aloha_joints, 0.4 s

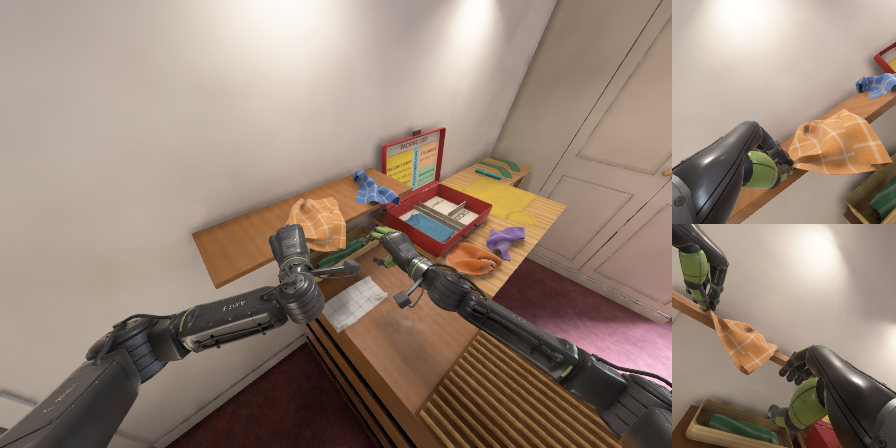R joints 30 49 -46 111 -6 -19 66, 557 -133 1002, 62 41 -67, 62 26 74, 43, tips 15 18 124, 21 76 125, 4 76 125, -12 77 122, -27 79 109. L joints 54 23 -72 117 -22 -101 81, 538 72 1054, 67 10 -73, -69 -25 -67, 0, tips 13 -41 125, 19 -50 125, 5 -50 126, -13 -47 122, -27 -49 109. Torso joints 468. Base. Head -3 38. Camera 110 -6 1450, 79 -4 -62, -5 -100 0
[0.937, 0.393, -1.255, 2.047, -0.381, -1.761, 1.419, 0.00, 0.013, -0.041, 0.125, 0.019, -0.050, 0.125, 0.005, -0.050, 0.126, -0.013, -0.047, 0.122, -0.027, -0.049, 0.109, 0.517, 0.860, -0.809, 1.943, -0.099, -0.340, 1.146, 0.45, 0.015, 0.018, 0.124, 0.021, 0.076, 0.125, 0.004, 0.076, 0.125, -0.012, 0.077, 0.122, -0.027, 0.079, 0.109, 0.468, 0.000, 0.000, 0.000, -0.051, 0.662]

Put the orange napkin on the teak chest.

[0.936, 0.393, -1.255, 2.047, -0.381, -1.761, 1.419, 0.00, 0.018, -0.064, 0.115, 0.020, -0.037, 0.120, 0.005, -0.044, 0.123, -0.013, -0.047, 0.122, -0.027, -0.049, 0.109, 0.460, 0.820, -0.783, 1.936, -0.158, -0.310, 1.135, 0.47, 0.015, 0.017, 0.124, 0.021, 0.077, 0.125, 0.004, 0.077, 0.125, -0.012, 0.076, 0.122, -0.027, 0.078, 0.109, 0.468, 0.000, 0.000, 0.000, -0.051, 0.663]
